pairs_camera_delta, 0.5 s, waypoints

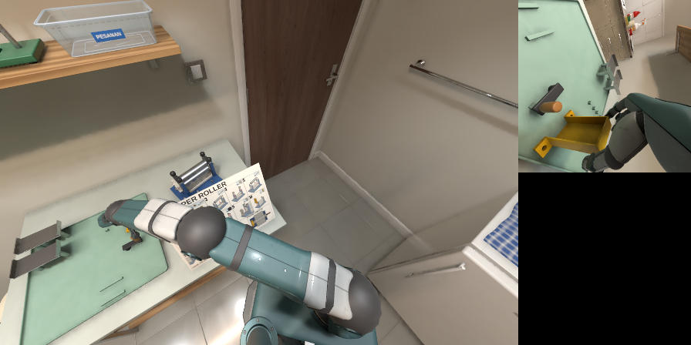R -553 182 707, -15 10 98, -96 22 -17, 48, tips 15 4 124, 15 89 126, 7 44 74. Base. Camera 803, 0 -60 -80

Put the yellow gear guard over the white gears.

position x=+0 y=+0 z=+0 rotation rx=+0.1 ry=+0.1 rz=+0.1 grip=-9 thumb thumb_x=+0 thumb_y=+7 thumb_z=+0 index index_x=+0 index_y=-2 index_z=+0 middle middle_x=+0 middle_y=+0 middle_z=+0 | base forward=+0 left=+0 turn_left=+0.0
